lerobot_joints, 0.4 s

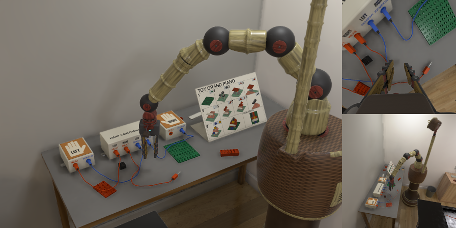R joints -37 43 40 60 0 36 83, 568 405 98, 1 1 -100, -72 -69 -1, 33. Torso joints 400. Base. Camera -597 1283 1207, 64 -56 -52, -66 -75 0
{"j1.pos": -36.9, "j2.pos": 42.5, "j3.pos": 40.0, "j4.pos": 60.1, "j5.pos": -0.1, "j6.pos": 36.1, "j7.pos": 83.4, "grip.pos": 25, "t1.pos": 399.6, "forward.pos": 0.0, "left.pos": 0.0, "turn_left.pos": 0.0}

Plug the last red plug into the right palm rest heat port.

{"j1.pos": -40.6, "j2.pos": 34.6, "j3.pos": 47.2, "j4.pos": 70.8, "j5.pos": 0.5, "j6.pos": 27.0, "j7.pos": 107.1, "grip.pos": 25, "t1.pos": 399.6, "forward.pos": 0.0, "left.pos": 0.0, "turn_left.pos": 0.0}
